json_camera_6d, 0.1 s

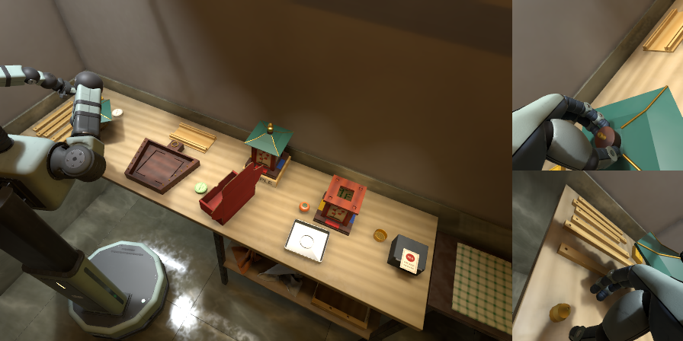R -800 -108 1456, -7 62 78, -54 -68 49, 45, tips 13 11 104, 19 68 105, 5 68 105, -8 34 56. L -811 -319 1486, 11 70 71, -64 60 -49, 21, tips 13 -21 105, 20 -55 105, 5 -55 105, -8 -36 47. Base. Camera 1204, 3 -61 -79
{"right": {"position": [-0.800, -0.108, 1.456], "rotation": [-0.838, 0.387, -0.385, -0.541, -0.683, 0.490], "gripper": 0.045, "thumb": [0.013, 0.011, 0.104], "index": [0.019, 0.068, 0.105], "middle": [0.005, 0.068, 0.105], "ring": [-0.008, 0.034, 0.056]}, "left": {"position": [-0.811, -0.319, 1.486], "rotation": [0.765, 0.400, -0.505, -0.635, 0.598, -0.489], "gripper": 0.021, "thumb": [0.013, -0.021, 0.105], "index": [0.020, -0.055, 0.105], "middle": [0.005, -0.055, 0.105], "ring": [-0.008, -0.036, 0.047]}, "base": [0.000, 0.000, 0.000]}

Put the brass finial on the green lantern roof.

{"right": {"position": [-0.805, -0.095, 1.474], "rotation": [-0.834, 0.413, -0.365, -0.549, -0.676, 0.492], "gripper": 0.045, "thumb": [0.013, 0.011, 0.105], "index": [0.019, 0.068, 0.105], "middle": [0.005, 0.068, 0.105], "ring": [-0.008, 0.034, 0.056]}, "left": {"position": [-0.811, -0.319, 1.486], "rotation": [0.765, 0.399, -0.505, -0.635, 0.598, -0.489], "gripper": 0.007, "thumb": [0.015, -0.036, 0.101], "index": [0.019, -0.048, 0.104], "middle": [0.005, -0.047, 0.102], "ring": [-0.008, -0.036, 0.047]}, "base": [0.000, 0.000, 0.000]}
